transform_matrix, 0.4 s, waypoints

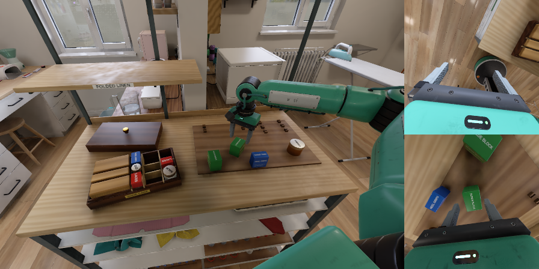R 560 -379 95, 0 1 -100, 85 53 0, 61. L 513 438 268, 0 0 -100, 0 -100 0, 110. Base. Head -23 39. Camera 134 -33 540, 71 -30 -63, -38 -92 0
right matrix: -0.527 0.850 -0.002 0.560 0.850 0.527 0.006 -0.379 0.006 0.002 -1.000 0.095; gripper: 0.061
left matrix: 1.000 0.000 -0.002 0.513 0.000 -1.000 -0.001 0.438 -0.002 0.001 -1.000 0.268; gripper: 0.110
base: 0.000 0.000 0.000
head: -0.395 0.682

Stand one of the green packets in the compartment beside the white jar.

right matrix: -0.548 0.837 0.012 0.562 0.837 0.548 0.004 -0.378 -0.003 0.012 -1.000 0.060
left matrix: 1.000 0.000 -0.001 0.513 0.000 -1.000 -0.001 0.438 -0.001 0.001 -1.000 0.268
